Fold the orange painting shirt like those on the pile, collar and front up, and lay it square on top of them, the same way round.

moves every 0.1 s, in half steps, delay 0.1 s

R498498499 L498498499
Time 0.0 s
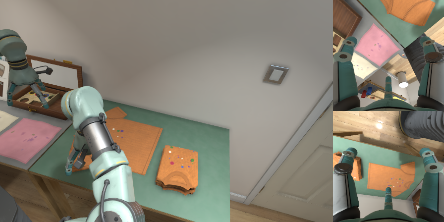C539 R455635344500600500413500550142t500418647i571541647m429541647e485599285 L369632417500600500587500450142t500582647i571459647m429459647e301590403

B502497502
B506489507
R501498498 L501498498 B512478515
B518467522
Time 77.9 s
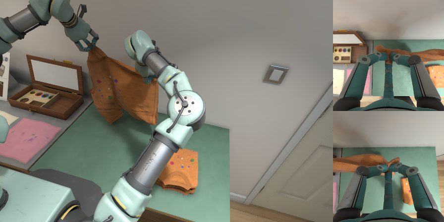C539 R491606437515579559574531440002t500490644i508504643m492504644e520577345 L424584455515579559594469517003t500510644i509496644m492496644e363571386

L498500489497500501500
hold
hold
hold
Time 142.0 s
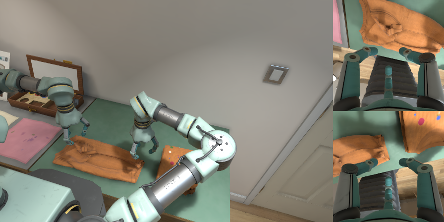C539 R489659379500600500550500413055t500464647i531518647m469518647e544601335 L415659393500600500586500551055t500536647i531482647m469482647e345604399

hold
hold
hold
R506496492 L499504502500508500500
R513496487 L499510504500516500500t500499500i499501500m501500500
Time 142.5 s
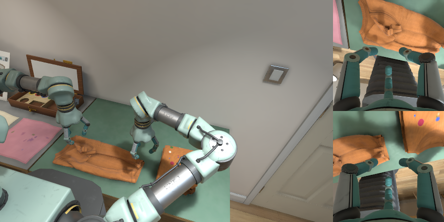C539 R489659379500600500550500414055t500464647i531518647m469518647e544601335 L415659393500600500586500550055t500536647i531482647m469482647e345604399

R523496480e515496474 L499516509502524501500
R529496474 L499520512502530501500i498501499m501501499
R536496468 L501526513500534500500t500499500m501501500
R541496465 L502530516500538500500m501501500
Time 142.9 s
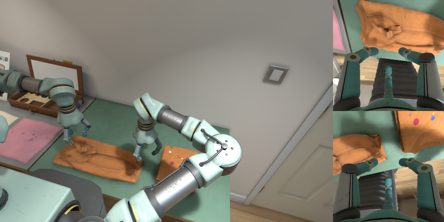C539 R493659375500600500550500414055t500464647i531518647m469518647e547601330 L415663395500600500593500537052t500535647i529483646m470483646e345605400

R546496461 L502536516500540500500t500496499i495503499m505503499
R549496459 L501540517501542498500t500498500i499501500m502501500
R552496455 L500544514501542498500t500496499i497502499m504502499
R553496454 L500546514500540500500t500500501i500500501m500500501
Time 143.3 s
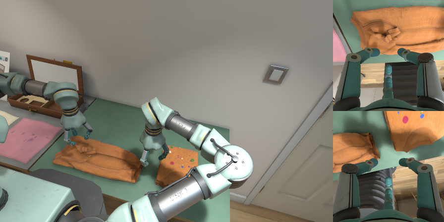C539 R501659369500600500550500414055t500464647i531518647m469518647e552602321 L416669398500600500599500515046t500532646i527485646m473485646e345608400

R553496454 L498548513500538500500
R553496454 L499550512500536500500t500500501
R553494456 L499550509500532500500t500499500
R551496457 L498550506501530498500
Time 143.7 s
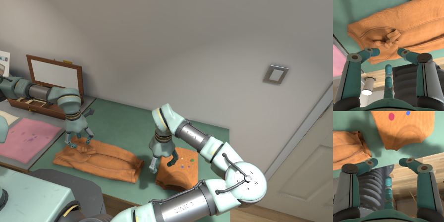C539 R510658362500600500550500414055t500464647i531518647m469518647e556604309 L416677400500600500600500495046t500531647i527484647m473484647e346612401

R549496459 L498550506501526498500
R547496459 L497550505501524498500
R542496463 L498546503500520500500
R537494467 L496542502500516500500m501500500
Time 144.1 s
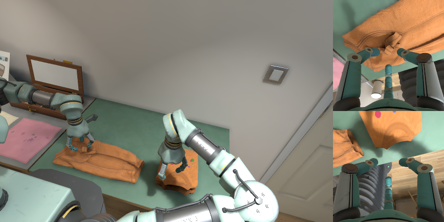C539 R518658356500600500550500414055t500464647i531518647m469518647e559607299 L416685401500600500598500481046t500531647i527484647m473484647e346617402

R531496472 L499534502500512500500
R524496478 L497528501500510500500
R516496484 L497518501
hold
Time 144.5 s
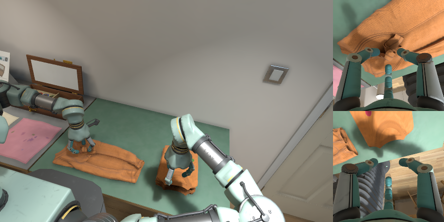C539 R523658352500600500551500414055t500464647i531518647m469518647e560610294 L416691401500600500597500475045t500531647i527484647m474485647e346620402

L498502499
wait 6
R496496499
hold
hold
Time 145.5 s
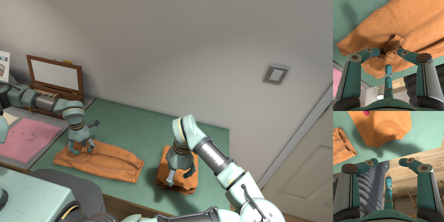C539 R523658352500600500550500414055t500464647i531518647m469518647e560610293 L416691401500600500597500475045t500531647i527484647m474485647e347620402

hold
Lt500496500i497502500m503502500
Lt500495498i495503498m505503498
Lt500497500i497502500m502502500
hold
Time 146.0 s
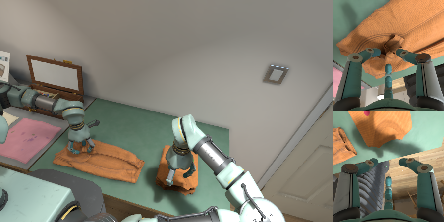C539 R523658352500600500550500414055t500464647i531518647m469518647e560610293 L416691401500600500597500475038t500527646i524486646m477486646e347620402

Lt500497501i498501501m502501501
L498500499t500497499i497502499m504502499
Lt500493498i492505497m509505497
Lt500499500i499501500m501501500
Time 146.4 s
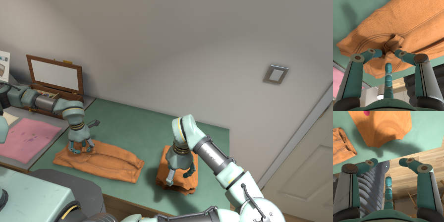C539 R523658352500600500550500414055t500464647i531518647m469518647e560610293 L416691401500600500597500475030t500523646i520489646m481489646e347620402

hold
Lt500501501i501499501m499499501
L499498497t500496498i495502498m505503498
Lt500492497i491505496m510505496
Lt500492497i490506496m511506496
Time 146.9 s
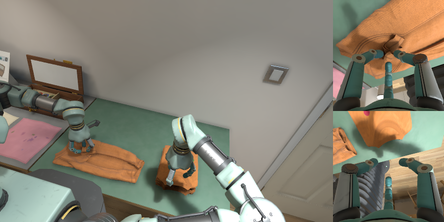C539 R523658352500600500550500414055t500464647i531518647m469518647e560610293 L416691401500600500597500475020t500519645i516491645m485491645e347620402

Lm507504497
Lt500496499i495503498m505503498
L497500498
Lt500497500i497501499
Li497501499m503502499
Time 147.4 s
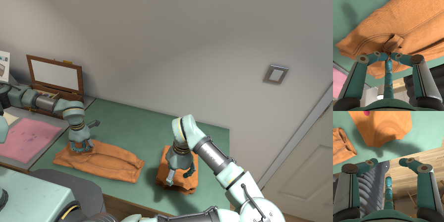C539 R523658352500600500550500414055t500464647i531518647m469518647e560610293 L416691401500600500597500475006t500513643i510495642m492495642e347620402

L499500497t500498500
Lt500498500i496502499m504502499
hold
Lt500498500m504502499
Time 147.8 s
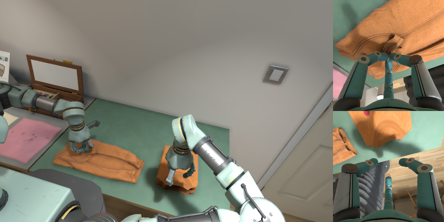C539 R523658352500600500550500414055t500464647i531518647m469518647e560610293 L416692401500600500597500475003t500511644i509496643m492496643e347620402

Lt500497499i495502498m505502498
hold
Lm505502498
L497496498t500497499
L496492495503500499500i494502498m506502498
L493490493
L492486490504500498500m506502497
L491484489504500498500t500496499
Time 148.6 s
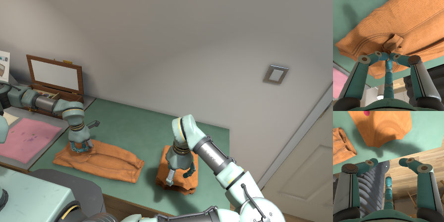C539 R523658352500600500550500414055t500464647i531518647m469518647e560610293 L416691401500600501597500475002t500510644i509496644m492497644e346620402

L489484488506500499500
L486486486506500499500t500496498i493503497m507503497
L485490483507500497500t500496498
L485494480507500497500
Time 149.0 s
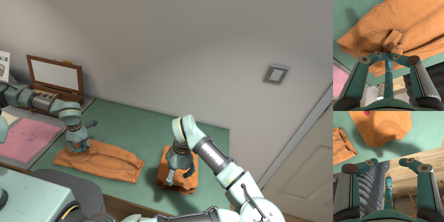C539 R523658352500600500550500414055t500464647i531518647m469518647e560610293 L414689399501600504597500475002t500510645i509496644m492497644e344618402

L485498480508500498500
L484502477508500498500t500495498i492503497
L482506476508500498500
L484508477m508503496
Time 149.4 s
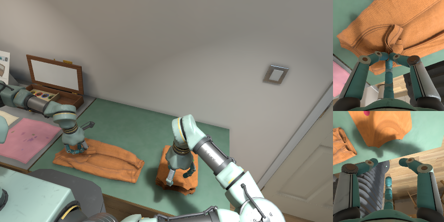C539 R523658352500600500550500414055t500464647i531518647m469518647e560610293 L412689396502600508597500475002t500510645i509496644m492497645e342618401

L485508480
L486510481t500494497i492504496
L488512482
L490512483
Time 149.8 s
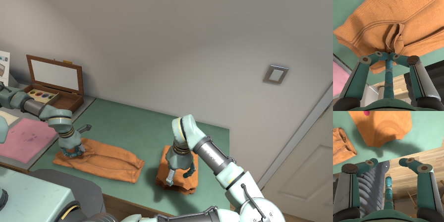C539 R523658352500600500550500414055t500464647i531518647m469518647e560610293 L410691393502599510597500475002t500510645i509496645m492497645e341620401

L490512486
L491512489
L492512490
hold
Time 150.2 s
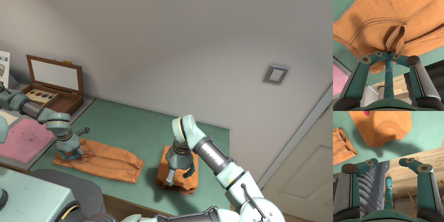C539 R523658352500600500550500414055t500464647i531518647m469518647e560610293 L409693391502599510597500475002t500510645i509496645m492497645e340621401

L496504495
hold
hold
hold
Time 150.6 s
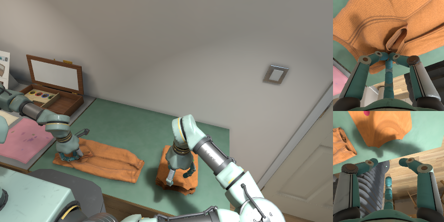C539 R523658352500600500550500414055t500464647i531518647m469518647e560610293 L408694390502599510597500475002t500510645i509496645m492497645e340622401

hold
hold
hold
L497498501
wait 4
L498496499t500497499i495502498m505501498
Lt500503500i502498500m498497500
L498496499497500501500t500507502i505496502m494495502
L498496499t500513501i511492502m488492502
L497496501497500501500t500506501i507495502m493495502
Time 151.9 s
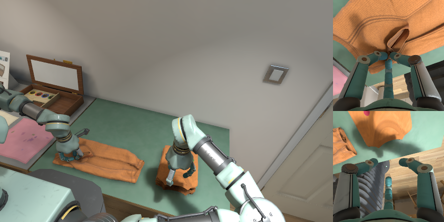C539 R523658352500600500550500414055t500464647i531518647m469518647e560610293 L408694391502600509597500475015t500517646i513493646m487493646e340622401

L497496501497500501500t500510500i510494500m490494500
L497494501496500499500t500503500i503498500m496498500
L496482502493500500500t500508500i507496500m493496500
L494470506491500503500t500504500i503498500m497498500
